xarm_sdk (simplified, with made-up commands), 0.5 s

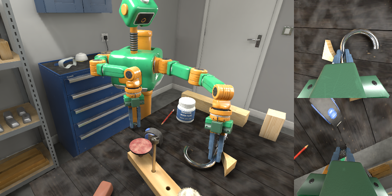R 373 111 23, 12 7 -99, 51 -86 0, 21. L 479 436 21, 32 3 -95, -32 -94 -14, 15. Camera 971 315 473, -87 -22 -45, -25 97 1
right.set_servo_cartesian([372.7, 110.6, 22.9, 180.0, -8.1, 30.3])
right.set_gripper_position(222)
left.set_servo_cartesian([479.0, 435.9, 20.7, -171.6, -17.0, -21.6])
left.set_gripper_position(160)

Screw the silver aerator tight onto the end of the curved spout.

right.set_servo_cartesian([364.9, 72.1, 74.0, 183.9, -10.6, 25.7])
right.set_gripper_position(5)
left.set_servo_cartesian([465.7, 421.4, 76.8, -171.4, -16.6, -21.7])
left.set_gripper_position(0)
